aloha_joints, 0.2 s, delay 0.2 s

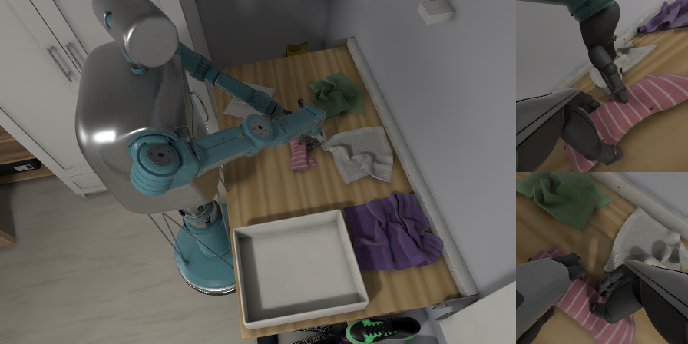R joints 62 -23 -80 11 66 -57 44, 470 90 813, -53 21 -82, 84 -3 -55, 15, tips 16 32 124, 21 61 125, 4 63 125. L joints 19 32 -50 98 2 -52 59, 448 152 797, 6 -12 -99, -100 3 -6, 68, tips 15 -5 124, 21 -88 125, 4 -88 125. Torso joints 392. Base. Camera 257 -713 1915, 1 55 -84, 98 -18 -11
[0.335, 0.556, -0.881, 1.703, 0.040, -0.914, 1.025, 0.71, 0.015, -0.005, 0.124, 0.021, -0.088, 0.125, 0.004, -0.088, 0.125, 1.081, -0.410, -1.396, 0.187, 1.147, -0.991, 0.769, 0.16, 0.016, 0.032, 0.124, 0.021, 0.061, 0.125, 0.004, 0.063, 0.125, 0.392, 0.000, 0.000, 0.000]

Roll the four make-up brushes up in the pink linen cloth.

[0.333, 0.549, -0.875, 1.696, 0.029, -0.908, 1.033, 0.56, 0.015, -0.016, 0.124, 0.020, -0.082, 0.125, 0.004, -0.083, 0.125, 1.078, -0.409, -1.398, 0.187, 1.144, -0.990, 0.770, 0.01, 0.017, 0.049, 0.118, 0.021, 0.053, 0.122, 0.004, 0.059, 0.123, 0.392, 0.000, 0.000, 0.000]
